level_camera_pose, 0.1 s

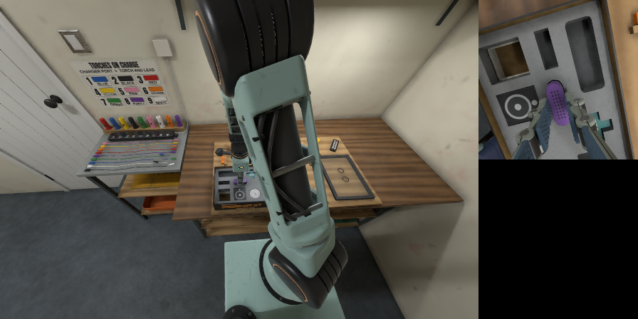R 4 622 386, 0 100 0, -6 0 100, 22. Base. Camera 724, 0 78 63, 100 0 0
R501655346500600500494500600022 B500500500

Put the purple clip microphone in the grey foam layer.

R501657346500600500494500600014
